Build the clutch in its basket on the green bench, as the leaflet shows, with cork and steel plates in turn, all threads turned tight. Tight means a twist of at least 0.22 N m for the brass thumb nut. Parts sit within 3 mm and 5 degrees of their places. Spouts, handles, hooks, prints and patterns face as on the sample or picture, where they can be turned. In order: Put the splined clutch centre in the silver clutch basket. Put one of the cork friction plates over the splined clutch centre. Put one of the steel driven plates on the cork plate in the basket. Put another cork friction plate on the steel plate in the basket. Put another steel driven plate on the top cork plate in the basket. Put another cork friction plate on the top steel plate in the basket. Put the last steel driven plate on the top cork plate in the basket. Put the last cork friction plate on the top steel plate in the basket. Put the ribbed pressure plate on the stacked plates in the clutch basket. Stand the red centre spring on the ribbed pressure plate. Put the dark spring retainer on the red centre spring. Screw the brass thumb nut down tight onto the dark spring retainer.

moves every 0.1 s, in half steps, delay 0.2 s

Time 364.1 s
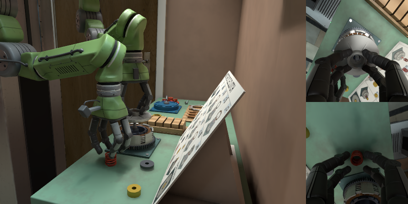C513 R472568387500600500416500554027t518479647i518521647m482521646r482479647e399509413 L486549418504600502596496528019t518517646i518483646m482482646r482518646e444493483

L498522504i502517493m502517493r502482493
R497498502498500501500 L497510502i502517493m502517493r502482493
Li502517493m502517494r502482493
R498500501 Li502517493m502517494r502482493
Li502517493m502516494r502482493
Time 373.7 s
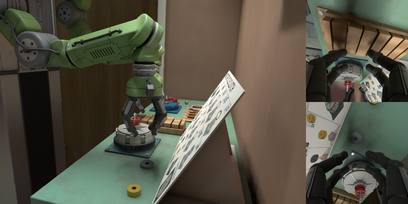C513 R495556390500600501404500472036t519474647i518526647m482526647r482474647e420502408 L498556460496590456600500493041t519528647i518471646m482472646r482528646e426501507

R506536477499486498500
R502524489499492498500
R501512497499494498500
R498506501
hold
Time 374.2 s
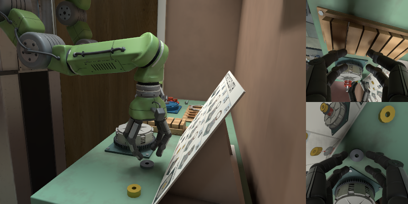C513 R497565384500600501408500462036t519474647i518526647m482526647r482474647e423502406 L498556460497590456600500493041t519528647i518471646m482472646r482528646e426501507

hold
hold
R498506501
R498516501
R498528501498500501500
R499532498
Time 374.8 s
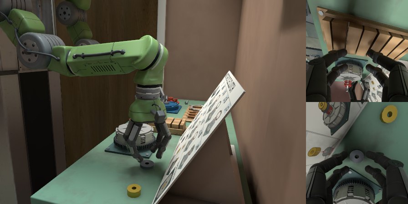C513 R497567384500600500408500461036t519474647i518526647m482526647r482474647e423502406 L498556460496590456600500493041t519528647i518471646m482472646r482528646e426501507

R499526498
R498516501
hold
hold
hold
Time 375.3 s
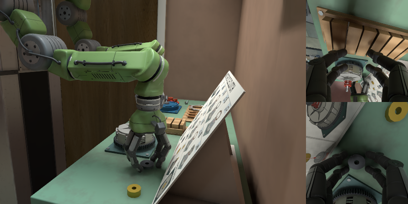C513 R497573384500600500408500461036t519474647i518526647m482526647r482474647e423503406 L498556460496590456600500493041t519528647i518471646m482472646r482528646e426501507

Rt500506500i500495500m500495500r500505500
hold
Rt500506500i500495500m500495500
Rt500506500i500495500m500495500r500505500
Rt500506500i500495500m500495500r500505500
Rt500506500i500495500m500495500r500505500
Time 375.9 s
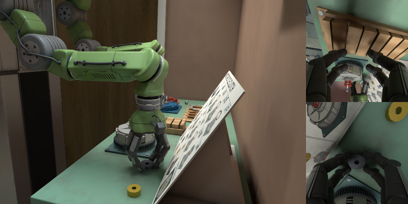C513 R497573384500600500408500461025t519480647i518521647m482521647r482479646e423503406 L498556460496590456600500493041t519528647i518471646m482472646r482528646e426501507

Rt500501500i500495500m500495500r500505500
Rt500502499i500498499m500498499r500502499
Rt499506497i500493497m500493497r500506497
Rt499509496i500490496m500490496r500510496
hold
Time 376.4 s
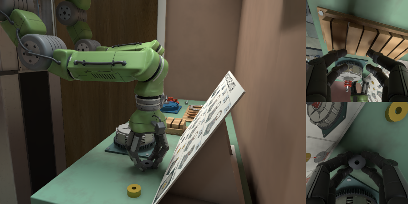C513 R497573384500600500408500461016t519484647i518517647m482517647r482483647e423503406 L498556460496590456600500493041t519528647i518471646m482472646r482528646e426501507

Rt500507498
Rr500508498
hold
hold
R498492501
